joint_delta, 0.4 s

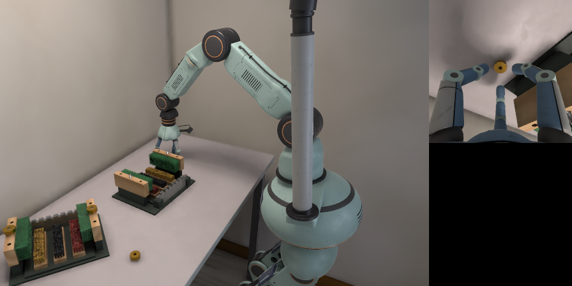R joints 6 39 94 0 39 -104, 521 -59 54, 0 -1 -100, -13 99 -1, 48, tips 0 -32 147, 27 16 146, -28 16 147. Torso joints 277. Base. Camera -184 966 714, 39 -81 -44, -90 -44 2

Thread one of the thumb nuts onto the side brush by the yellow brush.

R500534497500470500501t500499500i500500500m500500500 B500500500
